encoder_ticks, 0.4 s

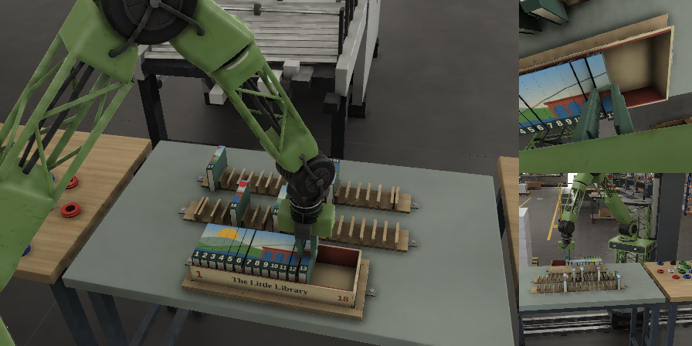R joints 13 38 115 -2 26 -48, 755 -169 80, 1 -2 -100, 58 -81 2, 18. Torso joints 640. Base. Camera 199 -758 933, 48 64 -61, 77 -63 -6
2201,2485,3359,2030,2339,1505,18,640,0,0,2048

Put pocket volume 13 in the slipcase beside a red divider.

2201,2484,3358,2030,2340,1505,33,641,0,0,2048
